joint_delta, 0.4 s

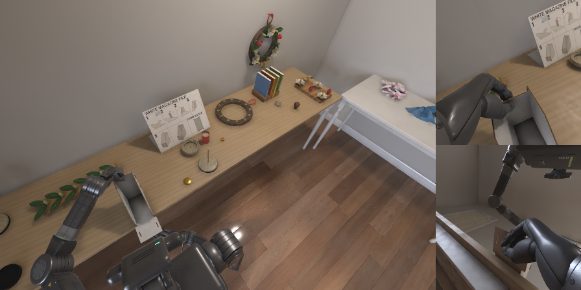R joints -3 12 -26 71 -20 76 -5, 348 -20 771, 78 62 13, -38 30 88, 0, tips 16 43 124, 24 52 125, 6 51 125, -10 41 60, -22 41 55. L joints 81 18 -63 82 54 -73 60, 603 -19 1017, -2 -35 -94, -100 8 -1, 0, tips 15 -41 124, 22 -54 126, 7 -53 124, -11 -43 56, -22 -42 51. Torso joints 271. Base. Camera -79 -68 1961, 48 -40 -78, -59 -80 4

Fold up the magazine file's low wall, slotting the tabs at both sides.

R466538504682500359554500t500503499i500498500m500499500r500500500l501500499 L495501498499500502499500t502474488i499514494m499511494r500500500l500500500 B500500500
